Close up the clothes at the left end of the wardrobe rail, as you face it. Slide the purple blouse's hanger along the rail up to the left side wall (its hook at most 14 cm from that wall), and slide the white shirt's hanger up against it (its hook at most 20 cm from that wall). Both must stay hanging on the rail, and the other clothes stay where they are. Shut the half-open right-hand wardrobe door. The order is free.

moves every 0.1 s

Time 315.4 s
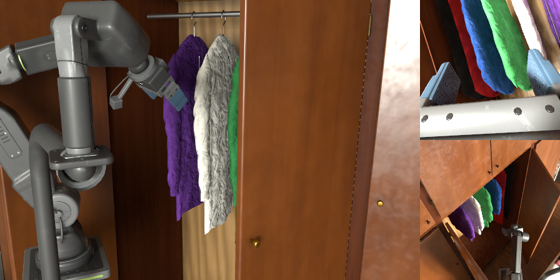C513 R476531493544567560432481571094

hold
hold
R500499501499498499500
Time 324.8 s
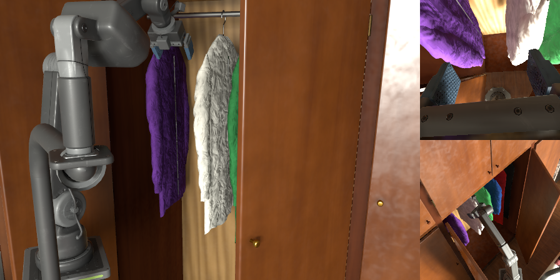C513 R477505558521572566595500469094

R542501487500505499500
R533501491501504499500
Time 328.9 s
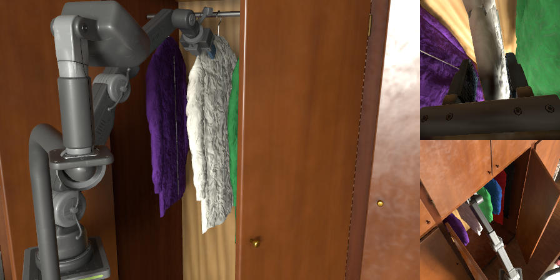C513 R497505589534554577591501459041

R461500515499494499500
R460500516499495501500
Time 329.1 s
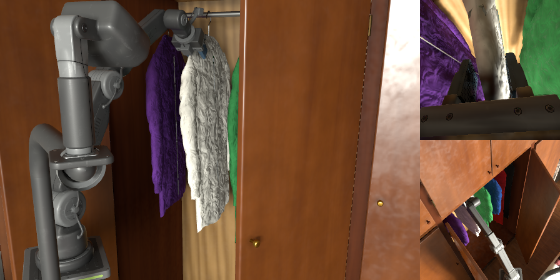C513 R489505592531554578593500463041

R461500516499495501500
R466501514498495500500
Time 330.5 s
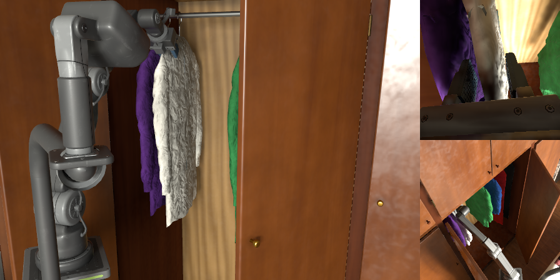C513 R466504602523556580596501472043

hold
hold
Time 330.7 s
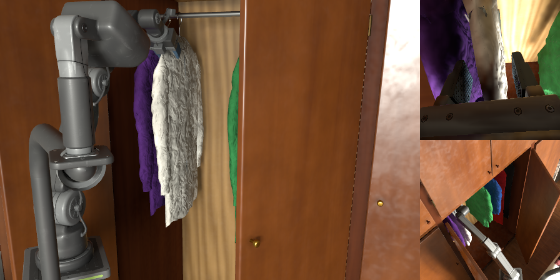C513 R466505602523556579596500472056

hold
R499501496
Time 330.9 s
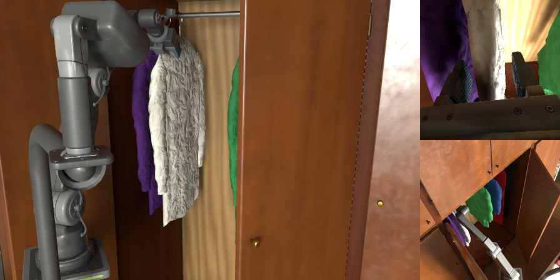C513 R466505602523557579596500472056

R497500491
R494498480499500500500
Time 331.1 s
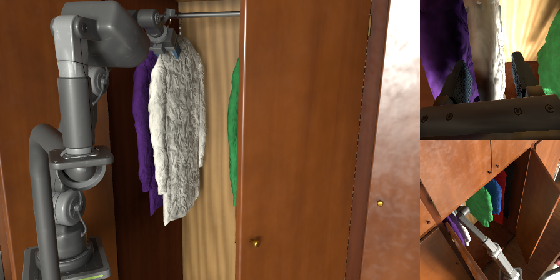C513 R465505600523557579596500472056

R491498468497500501500
R488498457495500501538
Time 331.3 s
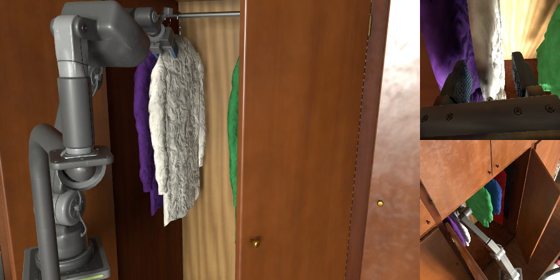C513 R464504594523558578596500472056

R486499451494500501500
R491499448495501502500
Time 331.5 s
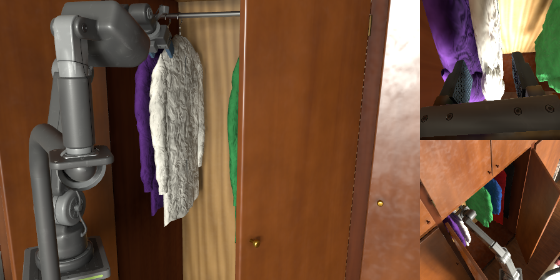C513 R461504583522562575596500472057

R501499448497503501500
R511499448498505501500
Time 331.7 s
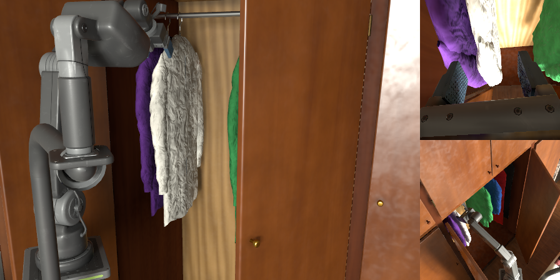C513 R460504572523564574595500470075

R517498449499507500500
R522498450500510500500
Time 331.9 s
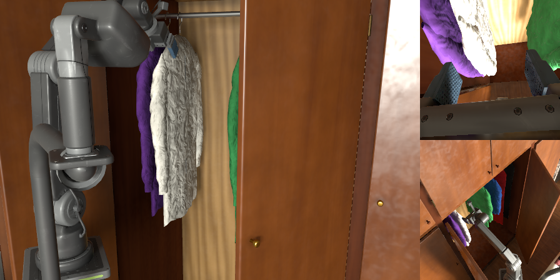C513 R464503561526564572594500466093

R527499452500513500500
R530499454501516499500
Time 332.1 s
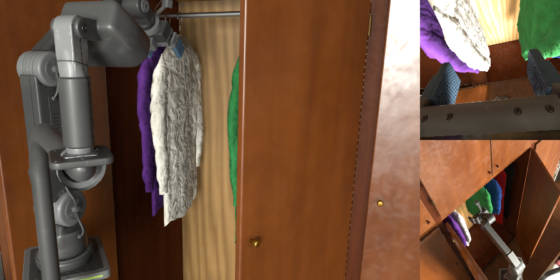C513 R468503553531564571591500459094

R530499457501518499500
R529498459501518499500
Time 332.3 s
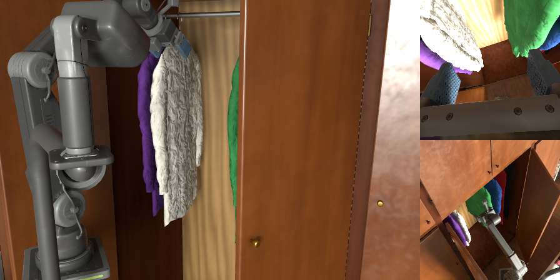C513 R476503541542563566584500446094

R529498460501519499500
R527498458501519498500
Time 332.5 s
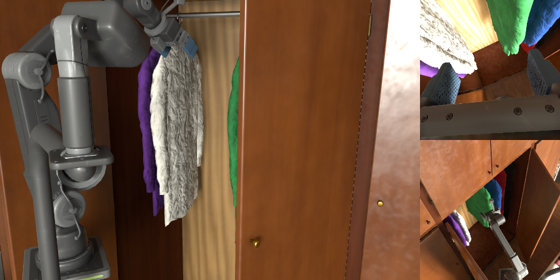C513 R482503532551562560576500435094

R525498455501519498500
R523498451501519498500
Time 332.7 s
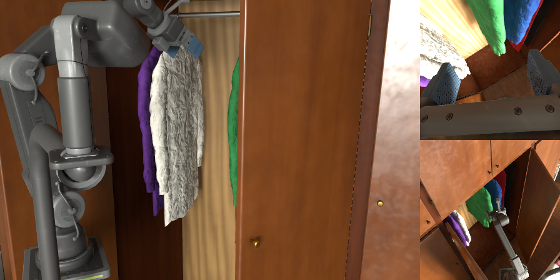C513 R487502522560560553566500425094

R521498449501519498500
R517498448501519497500
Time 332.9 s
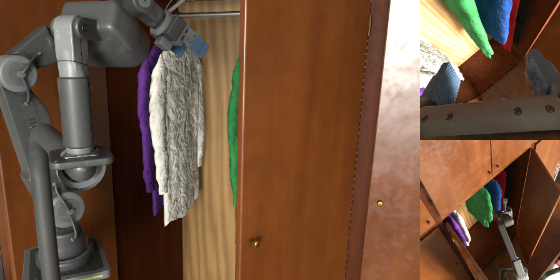C513 R492502512567559545555500417094

R514498447501519497500
R513498447501519497500
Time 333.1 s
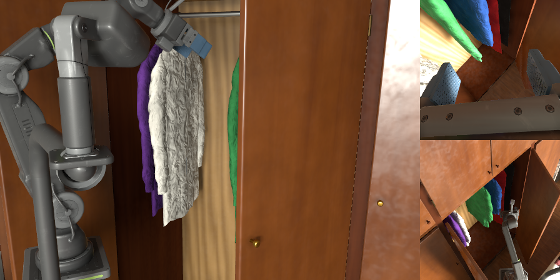C513 R495502500574557535543500410094

R513497446501519497500
R513498445501519497500
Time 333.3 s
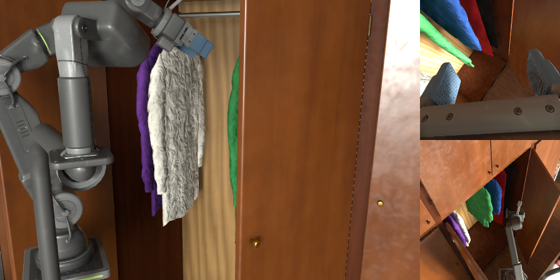C513 R498501489579555525530500405094

R512498444501518497500
R513498445500517497500
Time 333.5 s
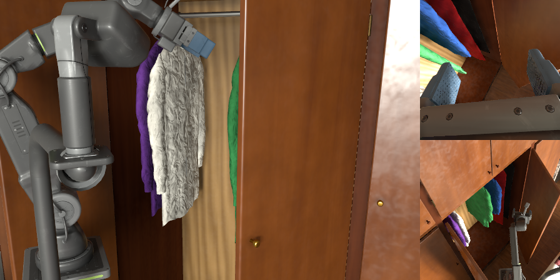C513 R500501477583553515517500402094

R515498445500516497500
R517498446500514497500
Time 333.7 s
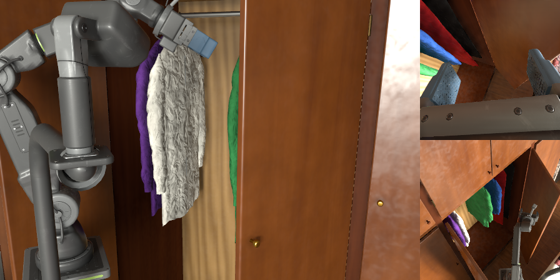C513 R503500465586551505506500400094

R517498446500513497500
R517498449500512497500
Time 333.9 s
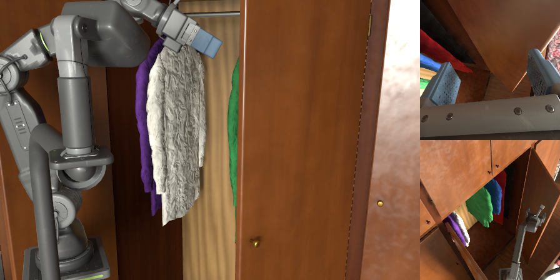C513 R506500453587550497496500400094

R516499455499511498500
R512499465499508498500
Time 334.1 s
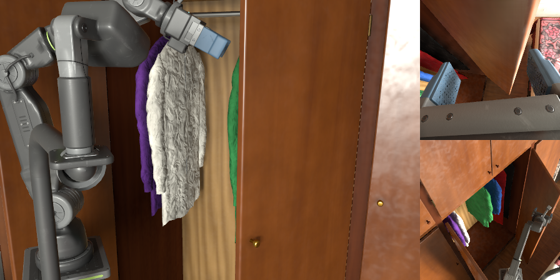C513 R510500443587548490488500401094

R508499476499505498500
R505499487500503499500
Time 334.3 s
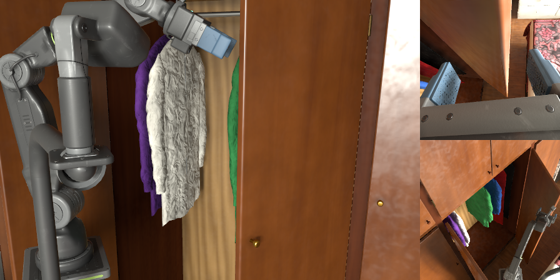C513 R511500438587547486484500401094

hold
R501500499
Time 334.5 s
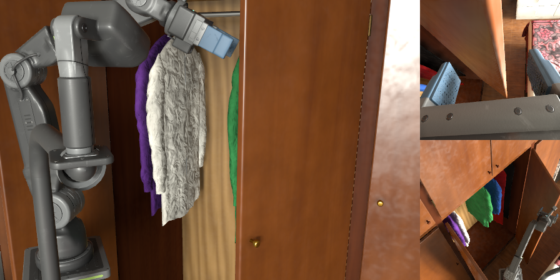C513 R512499437587547485483500401094

hold
hold
R506500499500499500500
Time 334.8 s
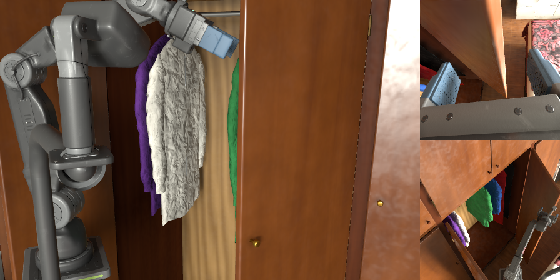C513 R512500437587547485483500401094

R513500499500497500500
R521500501500495500500
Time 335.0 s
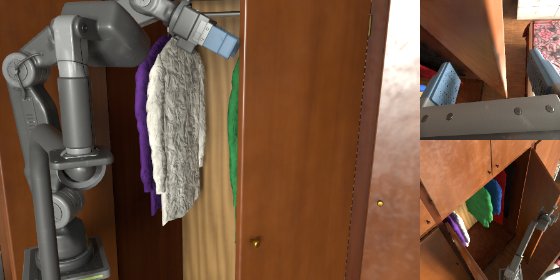C513 R515500436587547487485500401094

R524500504500493500500
R517500507500492500500
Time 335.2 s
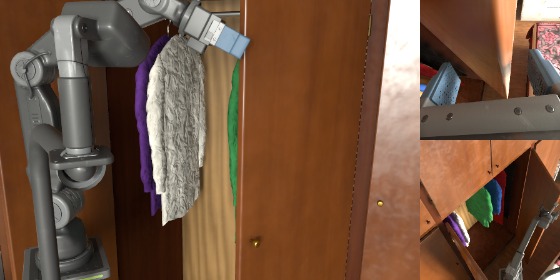C513 R520500437588547491490500400094

R506500511500492500500
R497500517500494500500
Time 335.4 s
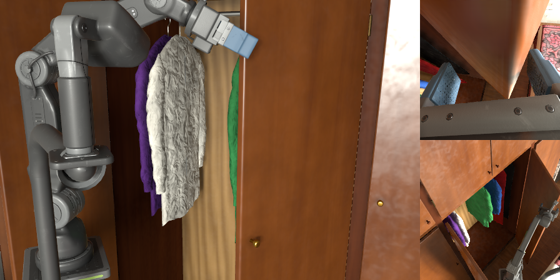C513 R521500439588547497496500400094

R491500522500495500500
R485500526500495500500
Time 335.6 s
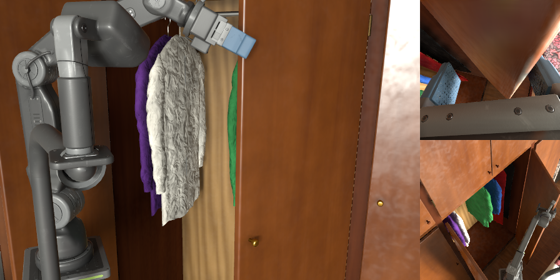C513 R520500444588547500499500400094

R481500531500494500500
R476500537500492500500
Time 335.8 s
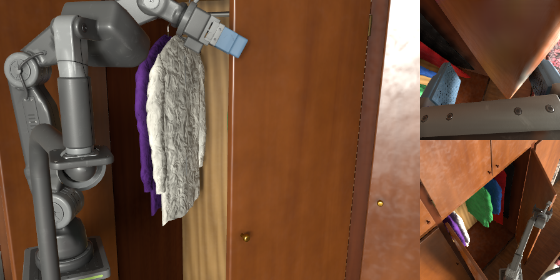C513 R516500450588547503504500400094

R474500541500490500500
R475500544500490500500
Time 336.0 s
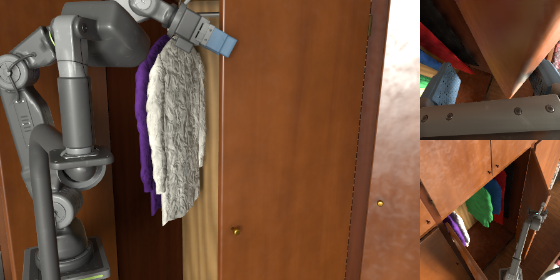C513 R510500459588547509511500401094

R476500546500490500500
R478500547500490500500
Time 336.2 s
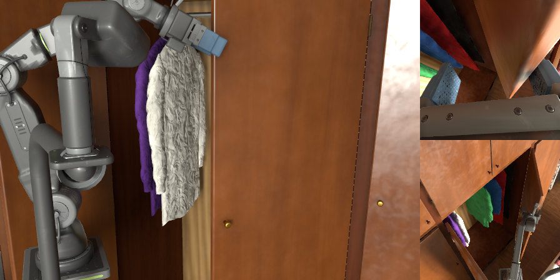C513 R505500469587547516518500402094

R480500548500490500500
R483500549500489500500
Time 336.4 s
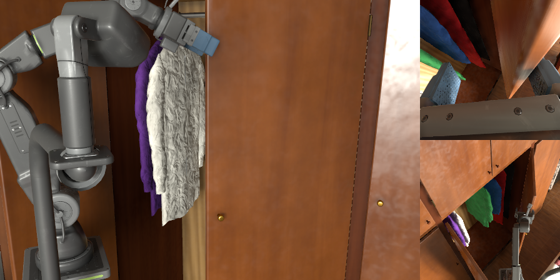C513 R501500479586547522525500403094

R486500549500489500500
R489500550501489500500
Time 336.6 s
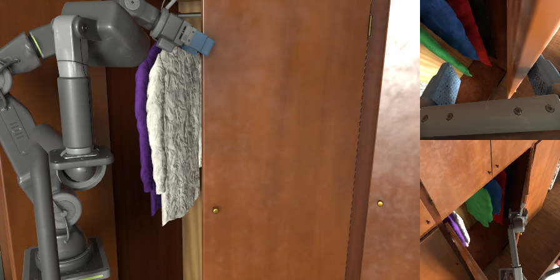C513 R497499489584547529533499405094

R492500552501488500500
R495501552500488500500
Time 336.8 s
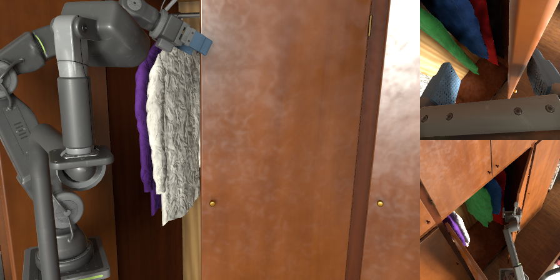C513 R495499500581547536541500409094

R498500551500488500500
R501500549500488500500
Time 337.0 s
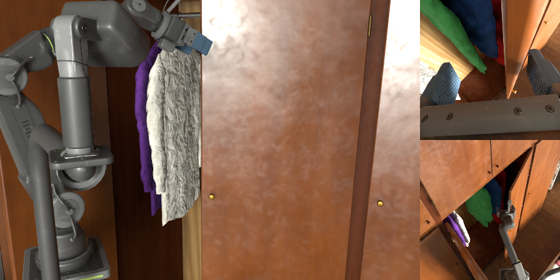C513 R495500511577547543548500412094

R504500545500489500500
R506500537500491500500
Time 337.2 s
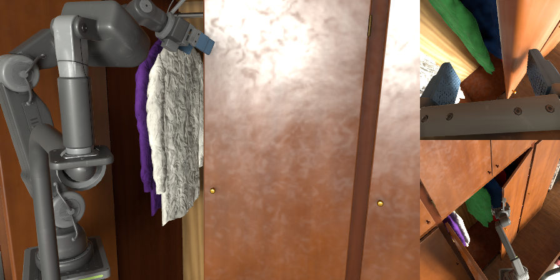C513 R496500521574547549555500417094

R506500530500493500500
R506500526500494500500
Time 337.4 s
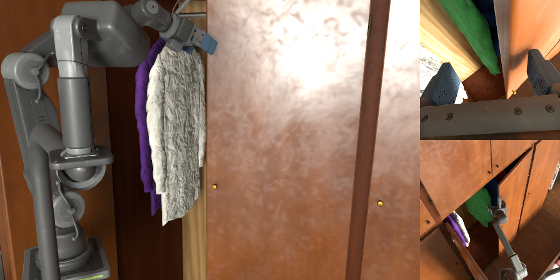C513 R497500528571547552560500420094

R506500523500494500500
R505500517501495500500
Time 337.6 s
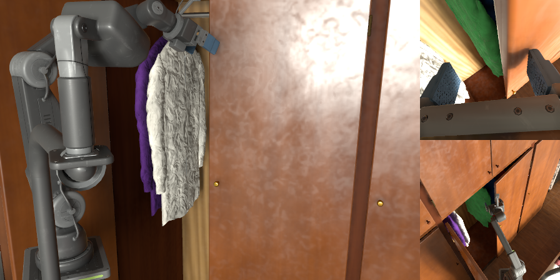C513 R498500533568547555563500422094

R504500511501497500500
R502500505
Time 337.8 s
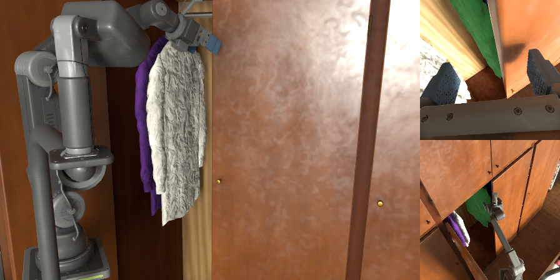C513 R499500536567547558565500424094

R501500502
hold
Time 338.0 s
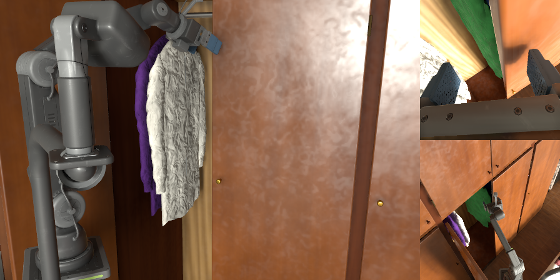C513 R499500536567547558565500424094

hold
R497499497
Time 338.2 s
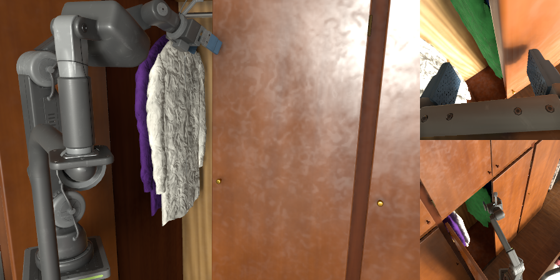C513 R499500536567547558565500424094

R492498493
R485497487
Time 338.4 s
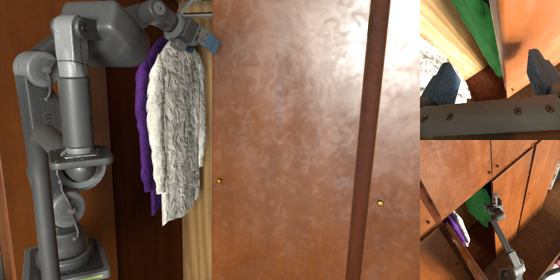C513 R497499534567547558565500424094

R480497483
R477496481
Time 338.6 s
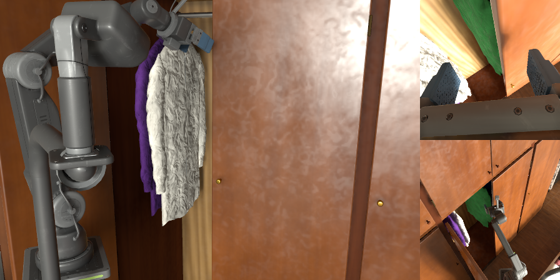C513 R494498531567547558565500424094

R478496481
R484497485
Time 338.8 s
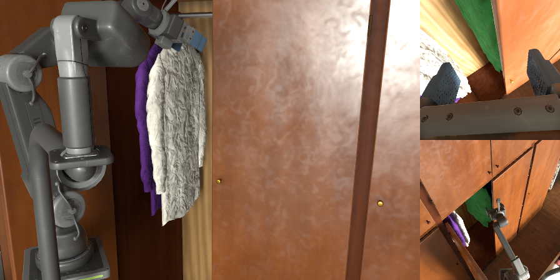C513 R488497526567547558565500424094

R490498491
R495499496
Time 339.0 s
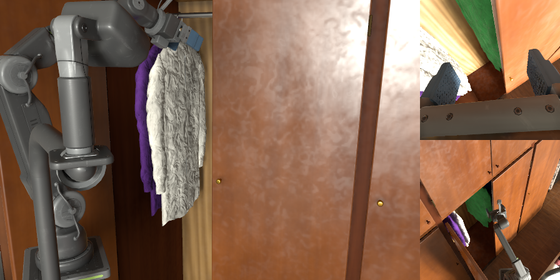C513 R486497525567547558565500424094

hold
hold
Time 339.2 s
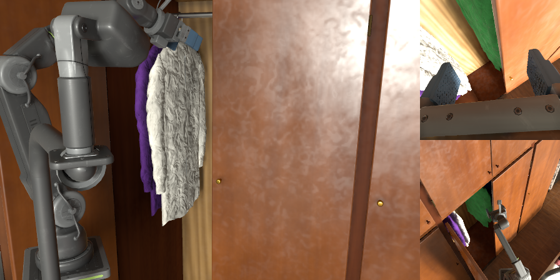C513 R486497525567547558565500424094

hold
hold
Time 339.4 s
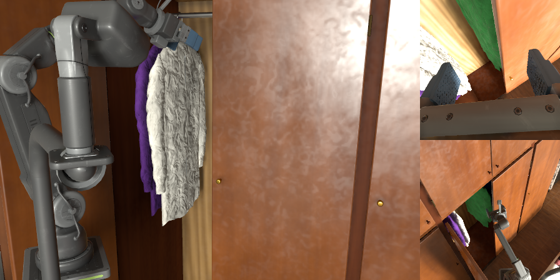C513 R486497525567547558565500424094

hold
hold
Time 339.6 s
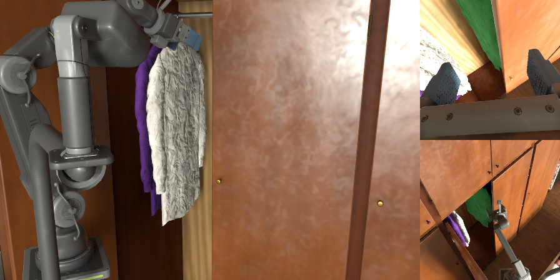C513 R486497525567547558565500424094

hold
hold
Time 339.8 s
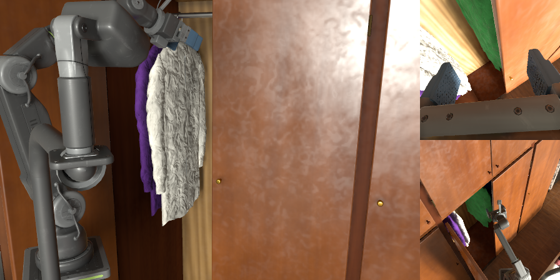C513 R486497525567547558565500424094

done
